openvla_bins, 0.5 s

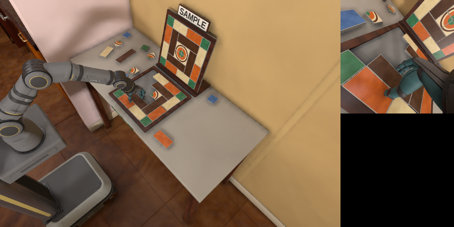R -185 -81 1172, -15 66 74, 73 -42 53, 55, tips 12 6 105, 18 73 105, 3 74 105. Base. Camera 960, 1 -56 -83

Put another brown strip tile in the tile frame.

128 105 121 130 129 127 185 128 126 128 128 131 128 128 130 128 128 128 128
